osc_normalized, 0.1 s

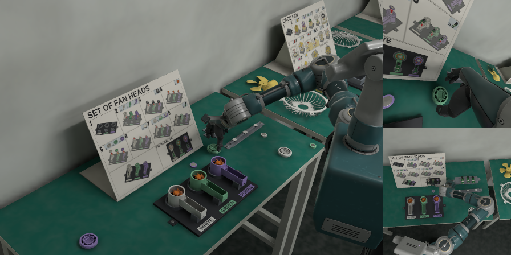R 491 -382 41, 0 1 -100, 65 -76 0, 66, tips 15 7 124, 24 88 125, 6 88 125, -10 40 66, -21 39 60. Base. Camera 150 927 1035, 26 -78 -57, -93 -36 7

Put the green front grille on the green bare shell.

[0.000, 0.000, -0.025, 0.000, 0.000, 0.000, -0.37, 0.000, 0.000, 0.000, 0.000, 0.000, 0.000, 0.000, 0.000, 0.000, 0.000, 0.000, 0.000, 0.000, 0.000, 0.000, 0.000, 0.000, 0.000]
